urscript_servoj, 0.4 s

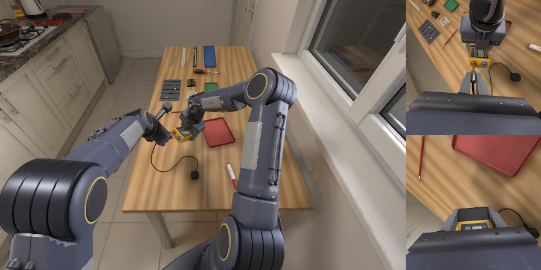R joints 37 40 21 86 145 -36 81, 565 -394 95, 33 7 -94, -94 -9 -33, 65. L joints -54 64 -22 67 27 30 114, 533 -273 197, 33 -51 -79, -94 -9 -33, 12. Torso joints 536. Camera 36 -53 750, 53 -43 -73, -63 -78 0
servoj([0.6540, 0.7013, 0.3729, 1.4958, 2.5370, -0.6303, 1.4223]) # right
rq_move(105) # right
servoj([-0.9486, 1.1206, -0.3830, 1.1701, 0.4728, 0.5250, 1.9811]) # left
rq_move(228) # left
set_torso([0.536])

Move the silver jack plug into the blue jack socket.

servoj([0.6565, 0.7000, 0.3760, 1.4957, 2.5401, -0.6327, 1.4196]) # right
rq_move(128) # right
servoj([-0.9735, 1.1062, -0.3785, 1.2272, 0.4783, 0.4846, 1.9851]) # left
rq_move(254) # left
